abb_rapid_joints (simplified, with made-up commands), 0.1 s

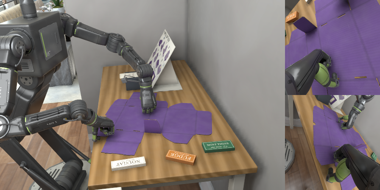R joints 1 40 -15 111 58 -67 -32, 384 -216 2, 0 0 -100, 58 81 0, 10, tips 16 18 107, 20 42 63, 6 44 74, -10 40 66, -21 39 60. L joints 68 9 -90 57 76 -66 -21, 518 37 -2, -14 43 -89, -31 83 46, 8, tips 16 -18 107, 21 -42 63, 7 -40 70, -10 -40 66, -22 -39 60. Torso joints 459. Base. Camera 783 -1137 701, -20 87 -45, 98 19 -6
T_ROB_R: MoveAbsJ [1.4,39.7,-14.7,110.9,58.2,-66.5,-32.3], v10, fine, tool0;
T_ROB_R: g_MoveTo 10.0;
T_ROB_R: Set_thumb [16.0,17.9,106.8];
T_ROB_R: Set_index [20.2,42.2,63.3];
T_ROB_R: Set_middle [6.0,43.7,74.1];
T_ROB_R: Set_ring [-9.9,39.7,66.4];
T_ROB_R: Set_little [-21.5,38.7,59.7];
T_ROB_L: MoveAbsJ [67.8,9.2,-89.8,57.1,76.0,-66.0,-21.2], v10, fine, tool0;
T_ROB_L: g_MoveTo 7.8;
T_ROB_L: Set_thumb [16.2,-18.1,106.8];
T_ROB_L: Set_index [21.0,-42.1,63.4];
T_ROB_L: Set_middle [6.6,-39.7,69.7];
T_ROB_L: Set_ring [-9.8,-40.2,65.8];
T_ROB_L: Set_little [-21.6,-39.5,59.6];
Set_torso [459.3];
Set_base [0.0,0.0,0.0];

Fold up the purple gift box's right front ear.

T_ROB_R: MoveAbsJ [1.3,38.8,-15.5,109.3,57.3,-65.7,-33.2], v100, fine, tool0;
T_ROB_R: g_MoveTo 9.4;
T_ROB_R: Set_thumb [16.1,18.0,106.7];
T_ROB_R: Set_index [20.2,42.2,63.2];
T_ROB_R: Set_middle [6.1,43.7,74.5];
T_ROB_R: Set_ring [-10.0,39.8,66.6];
T_ROB_R: Set_little [-20.9,38.6,58.9];
T_ROB_L: MoveAbsJ [67.2,7.7,-90.5,54.2,76.4,-66.9,-22.3], v150, fine, tool0;
T_ROB_L: g_MoveTo 9.4;
T_ROB_L: Set_thumb [16.3,-17.7,106.7];
T_ROB_L: Set_index [21.1,-42.0,64.2];
T_ROB_L: Set_middle [6.2,-43.3,73.9];
T_ROB_L: Set_ring [-9.8,-40.2,65.9];
T_ROB_L: Set_little [-21.4,-39.5,59.6];
